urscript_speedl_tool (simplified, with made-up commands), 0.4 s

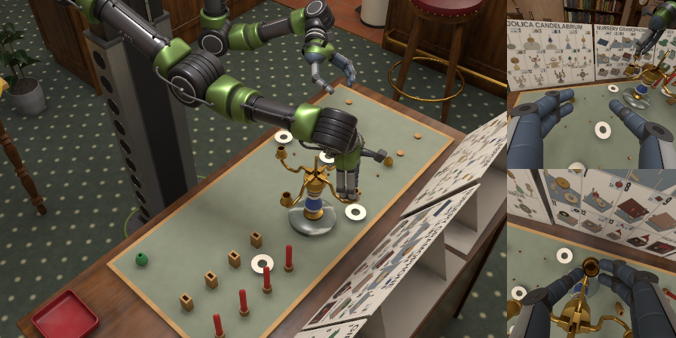R 193 899 793, 16 98 -10, -35 -4 -93, 20, tips 0 -20 145, 12 18 146, -12 16 146. L 207 876 1162, 47 42 -78, -86 0 -52, 50, tips 0 34 146, 12 -33 146, -12 -34 147. Base. Camera 1112, -3 72 69, 100 4 0

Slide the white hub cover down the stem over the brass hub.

right: speedl(in_tool([-0.012, 0.009, -0.066, 0.00, 0.01, 0.04]), a=5)
right: rq_move(193)
right: set_thumb([0.000, -0.005, 0.000])
right: set_index([0.000, 0.005, 0.000])
right: set_middle([0.000, 0.005, 0.000])
left: speedl(in_tool([-0.075, -0.008, 0.003, -0.06, 0.03, 0.11]), a=5)
left: rq_move(134)
left: set_thumb([0.000, 0.014, 0.000])
left: set_index([0.000, -0.014, 0.003])
left: set_middle([0.000, -0.009, 0.000])
set_base([0.000, 0.000, 0.000])
